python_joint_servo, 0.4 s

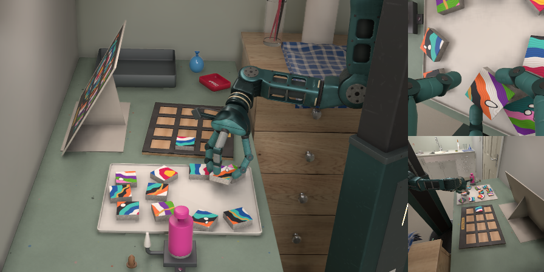R joints -44 -12 104 70 -81 97, 145 306 66, -29 41 -86, 46 -73 -50, 51, tips 0 -30 150, 31 18 152, -31 18 152. Torso joints 802. Base. Camera -825 1038 850, 71 -50 -50, -55 -83 5
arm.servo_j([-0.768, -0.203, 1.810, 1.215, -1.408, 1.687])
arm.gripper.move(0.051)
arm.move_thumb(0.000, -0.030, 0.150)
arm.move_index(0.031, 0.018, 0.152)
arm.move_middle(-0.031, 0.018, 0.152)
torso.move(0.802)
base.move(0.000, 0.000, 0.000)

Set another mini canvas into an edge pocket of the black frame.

arm.servo_j([-0.415, -0.250, 1.942, 1.114, -1.380, 1.802])
arm.gripper.move(0.037)
arm.move_index(0.022, 0.013, 0.150)
arm.move_middle(-0.022, 0.012, 0.149)
